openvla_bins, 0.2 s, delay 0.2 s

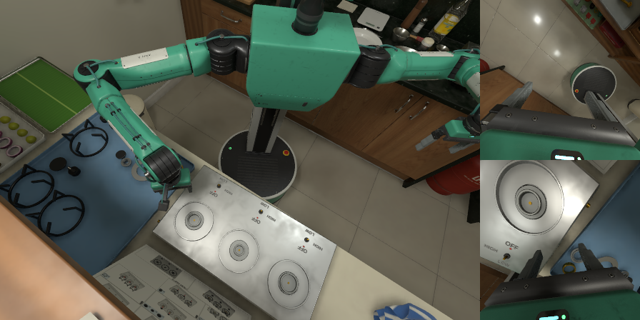R -213 105 738, -8 46 89, -98 14 -16, 74. L 670 -41 737, -7 46 89, -100 -8 -4, 110. Base. Camera 833, 7 -46 -89

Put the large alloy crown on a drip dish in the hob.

110 121 149 131 119 111 172 128 128 128 128 128 128 255 128 128 128
